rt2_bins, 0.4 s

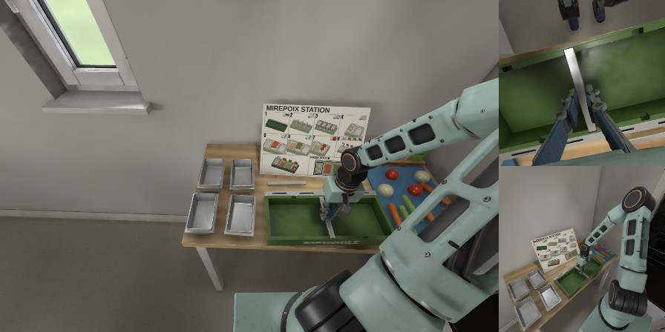R 364 -143 923, 1 1 -100, 0 100 1, 15. Base. Camera -1 134 1577, 67 -1 -74, -1 -100 0

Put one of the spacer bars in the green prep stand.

0 129 128 129 127 128 128 192 128 128 128
